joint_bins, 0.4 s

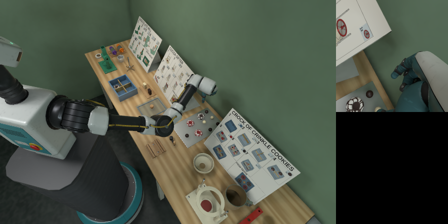R joints 30 50 64 47 -66 -8, 506 -627 206, 0 0 -100, 98 -22 0, 39, tips 15 10 124, 15 84 126, 6 44 74, -10 40 66, -22 39 59. Torso joints 439. Base. Camera -296 -577 1072, 59 13 -80, 23 -97 0

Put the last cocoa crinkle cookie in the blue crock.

127 129 130 130 129 129 103 128 128 128 128 128 128 128 128 128 128 128 128 128 128 128 105 128 128 128
